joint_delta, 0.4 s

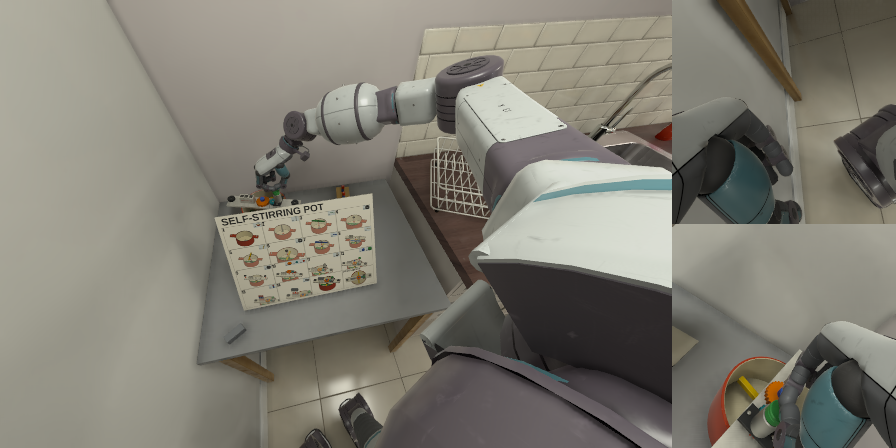R joints 94 49 -107 82 123 -39 -53, 745 -233 951, 1 4 -100, 42 91 4, 0, tips 23 50 132, 29 63 134, 9 55 79. L joints -37 18 -9 114 2 -55 19, 77 222 560, -45 -1 -89, -89 0 45, 30, tips 21 -33 153, 30 -83 154, 6 -83 155. Torso joints 558. Base. Head -36 51. Camera 102 -44 1533, 51 -37 -78, -59 -81 0

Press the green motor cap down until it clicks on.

R509524496517506490493501t501491501i498513501m499500511 L498499499497499500500501t500500500i500499500m500500500 T502 B500500500
